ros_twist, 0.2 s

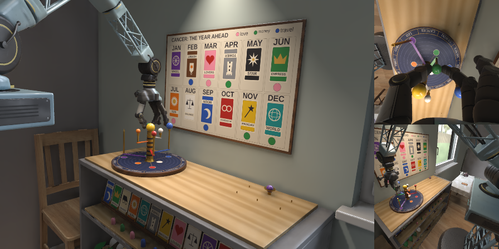R 792 159 1072, 1 0 -100, 99 -11 1, 19, tips 0 -22 175, 30 95 176, 0 20 177, -30 95 176. Camera -181 -782 1301, 80 58 -16, 59 -80 5

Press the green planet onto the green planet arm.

twist: {linear: {x: 0.000, y: 0.000, z: 0.000}, angular: {x: 0.00, y: 0.00, z: 0.00}}
gripper: {position: 0.006}
thumb: {thumb_x: 0.000, thumb_y: -0.127, thumb_z: 0.063}
index: {index_x: 0.000, index_y: 0.000, index_z: 0.000}
middle: {middle_x: 0.000, middle_y: 0.192, middle_z: 0.102}
ring: {ring_x: 0.000, ring_y: 0.000, ring_z: 0.000}
